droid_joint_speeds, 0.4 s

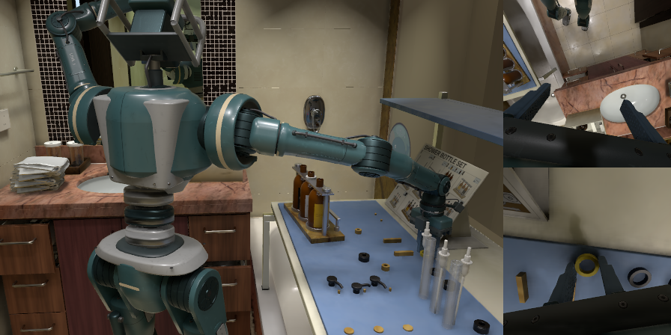R joints 65 68 -93 44 -77 66 13, 411 -650 882, 0 0 -100, -63 -77 0, 35. L joints -16 142 54 89 143 -109 42, 347 231 1414, 0 0 -100, 0 100 0, 110. Torso joints 490. Base. Camera -816 -667 1462, 87 41 -28, 43 -90 0

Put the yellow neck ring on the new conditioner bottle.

[0.25, 0.32, -0.01, 0.91, -0.34, 0.14, 0.55, 0.72, 0.00, 0.00, 0.00, 0.00, 0.00, 0.00, 0.00, 0.00, 0.000, 0.000, 0.000, 0.000]
